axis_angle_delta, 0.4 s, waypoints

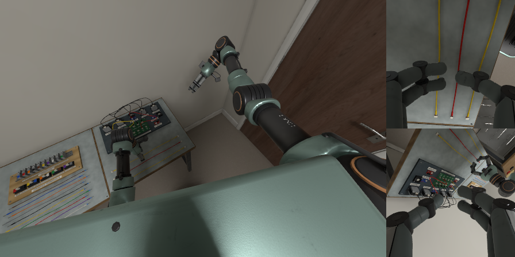R 641 -135 330, -18 69 -70, -81 30 50, 19, tips 0 -19 145, 12 17 146, -12 17 147. L 437 226 80, 0 1 -100, -93 -38 -1, 10, tips 0 14 130, 12 -13 130, -12 -13 130. Base. Camera 118 -19 812, 50 -11 -86, -22 -98 0

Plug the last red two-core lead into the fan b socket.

right position: 0.1 0.2 -0.1; rotation: 0.12 0.91 0.40 0.1; gripper: 1.9; thumb: 0.0 0.0 0.0; index: 0.0 0.1 0.0; middle: 0.0 0.0 0.0
left position: 0.1 0.1 -0.1; rotation: -0.95 0.30 0.01 0.2; gripper: 1.1; thumb: 0.0 0.0 0.0; index: 0.0 0.0 0.0; middle: 0.0 0.0 0.0
base: -1.7 -1.1 -4.0
